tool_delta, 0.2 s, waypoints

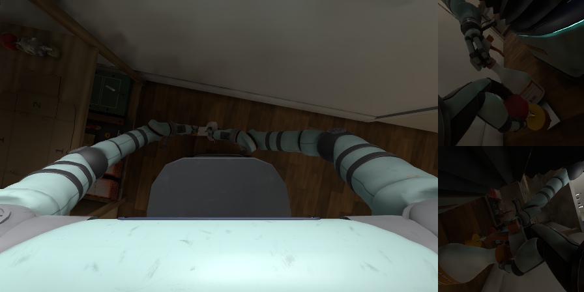R -20 775 63, -32 86 39, -94 -33 -6, 24, tips 10 20 104, 21 58 106, 2 56 105. L -147 845 68, 10 99 8, -99 11 -12, 44, tips 13 -11 104, 18 -68 105, 4 -68 105. Base. Head 0 62. Camera 1034, 0 100 -1, 100 0 0

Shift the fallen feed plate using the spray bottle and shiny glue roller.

R504498500501500503485t505533487i497480493m500492497 L500500499500500500485t504462488i499523495m501514497 B500500500
